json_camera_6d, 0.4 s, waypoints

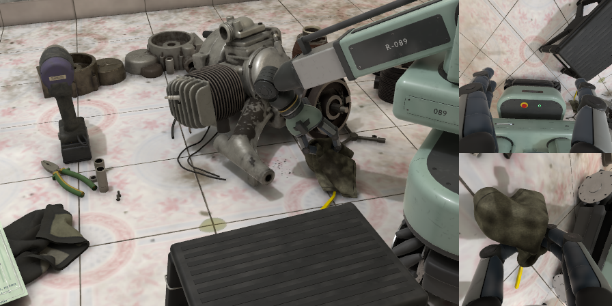R 254 -6 1486, 66 65 38, 74 -46 -49, 2, tips 0 -14 143, 12 4 144, -12 7 145. L 348 15 638, 3 84 54, -84 -27 46, 126, tips 0 75 145, 12 -74 147, -12 -74 147. Camera 895, -3 -84 -54
{"right": {"position": [0.254, -0.006, 1.486], "rotation": [0.144, -0.603, 0.785, 0.739, -0.462, -0.490], "gripper": 0.002, "thumb": [0.000, -0.014, 0.143], "index": [0.012, 0.004, 0.144], "middle": [-0.012, 0.007, 0.145]}, "left": {"position": [0.348, 0.015, 0.638], "rotation": [-0.534, 0.470, -0.703, -0.845, -0.272, 0.461], "gripper": 0.126, "thumb": [0.000, 0.075, 0.145], "index": [0.012, -0.074, 0.147], "middle": [-0.012, -0.074, 0.147]}}

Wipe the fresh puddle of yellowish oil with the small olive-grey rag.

{"right": {"position": [0.251, -0.006, 1.487], "rotation": [0.144, -0.604, 0.784, 0.742, -0.458, -0.490], "gripper": 0.000, "thumb": [0.000, 0.007, 0.132], "index": [0.012, -0.010, 0.136], "middle": [-0.012, -0.012, 0.135]}, "left": {"position": [0.348, 0.015, 0.638], "rotation": [-0.534, 0.470, -0.703, -0.845, -0.272, 0.461], "gripper": 0.126, "thumb": [0.000, 0.075, 0.145], "index": [0.012, -0.074, 0.147], "middle": [-0.012, -0.074, 0.147]}}
